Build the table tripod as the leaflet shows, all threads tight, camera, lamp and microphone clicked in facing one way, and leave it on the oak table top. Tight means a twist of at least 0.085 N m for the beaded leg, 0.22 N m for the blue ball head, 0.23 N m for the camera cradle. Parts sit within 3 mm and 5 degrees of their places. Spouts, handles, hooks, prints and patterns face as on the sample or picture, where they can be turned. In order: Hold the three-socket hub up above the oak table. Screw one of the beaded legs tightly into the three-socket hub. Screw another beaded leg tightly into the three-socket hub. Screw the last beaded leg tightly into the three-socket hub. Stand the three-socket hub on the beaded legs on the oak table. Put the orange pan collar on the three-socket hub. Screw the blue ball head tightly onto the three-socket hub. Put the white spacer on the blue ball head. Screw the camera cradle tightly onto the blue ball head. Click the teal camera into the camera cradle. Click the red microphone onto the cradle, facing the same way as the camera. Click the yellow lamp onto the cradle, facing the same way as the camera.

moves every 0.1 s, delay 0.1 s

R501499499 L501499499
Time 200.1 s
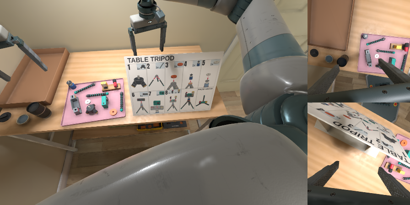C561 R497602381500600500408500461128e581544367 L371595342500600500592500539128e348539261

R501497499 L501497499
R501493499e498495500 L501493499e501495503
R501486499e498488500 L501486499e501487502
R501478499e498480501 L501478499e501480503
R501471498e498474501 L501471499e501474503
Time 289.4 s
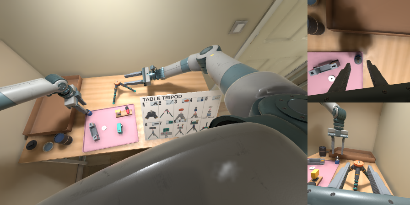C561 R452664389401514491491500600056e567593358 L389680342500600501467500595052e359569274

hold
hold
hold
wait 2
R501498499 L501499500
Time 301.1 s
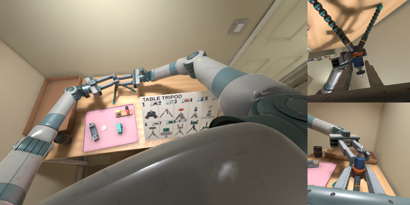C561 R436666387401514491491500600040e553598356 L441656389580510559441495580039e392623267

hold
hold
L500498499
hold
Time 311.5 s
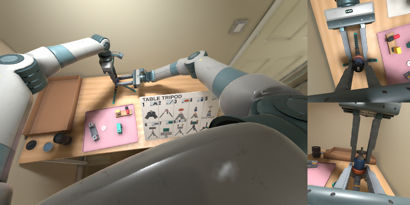C561 R437666387401513493493500600040e555598356 L438660388499600501490500401033e405566313

hold
hold
hold
hold
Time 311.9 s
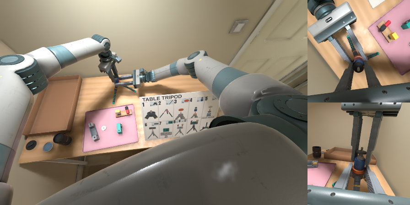C561 R437666387401513493492500600040e554598356 L439660388499600500467500405032e405566313

hold
L503499496500502499513
hold
L501499497
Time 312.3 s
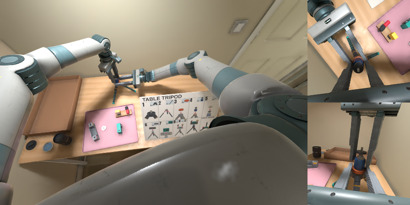C561 R436666387401514491491500600040e553597356 L440660387500600500466500406045e405566313

hold
hold
hold
L500493498
L500485498500500500503
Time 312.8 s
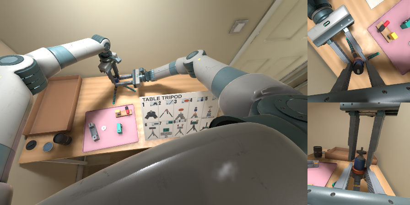C561 R436666387401514491491500600040e553597356 L439660387500600500465500406045e405566313

L500470498e498482503
L499459497500499500500e494475502
L497457490500496500500e486472498
L494465481500492500500
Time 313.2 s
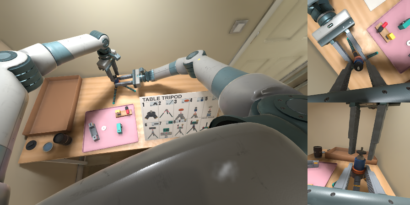C561 R436666387401514491491500600040e553597356 L439651387500600500466500406048e402559313

L491485468500487500500
L487505457500482500500
L485523447499478500500
L484532442499475499500
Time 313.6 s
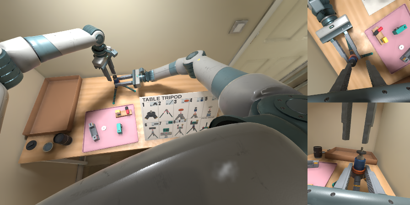C561 R436666387401514491491500600040e552598356 L436647378500600501480501402048e390556307

L484537439499474499500e461517470
L484539438499473499500e464518470
L484539439500473500500
L484540438499473500500
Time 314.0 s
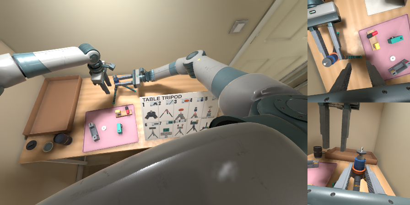C561 R436666387401514491491500600040e553597356 L431659360500600500508500400048e378562298

L484539438500473500500
L484539439500473499500
L484539439500474500500
L484540439499474500500
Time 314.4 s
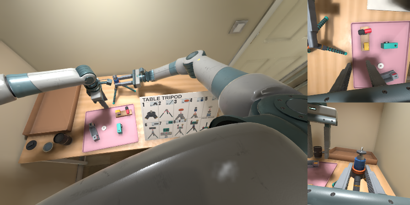C561 R436666387401514491491500600040e553597356 L426671341500600501536501407048e368569287

L485539440499474500500e479526464
L486538443499475500500
L488534452500479500500
L491529462500484500500
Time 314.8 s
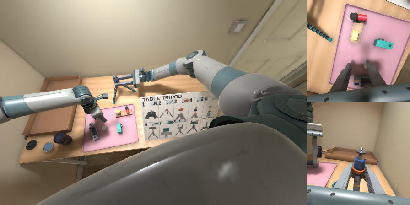C561 R436666388401514491491500600040e553597357 L421684323500600500561500421048e362577275

L494521476500490500500
L497514486
L499507494500497500500
hold
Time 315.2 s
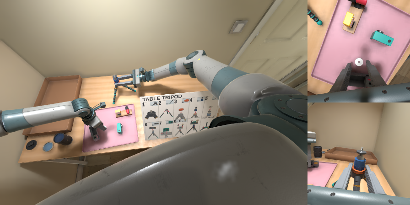C560 R436666388401514491491500600040e553597357 L419691316500600500569500428048e360581271

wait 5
L501499500
hold
hold
L501504500
L501510501
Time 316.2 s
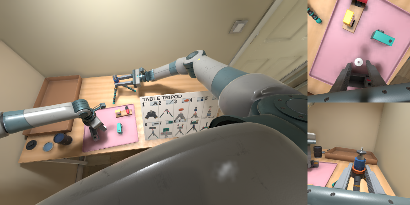C561 R436666388401514491491500600040e553597357 L419691316500600500570500429048e361582271

L502517501
L501520501
L501517500
L500512499
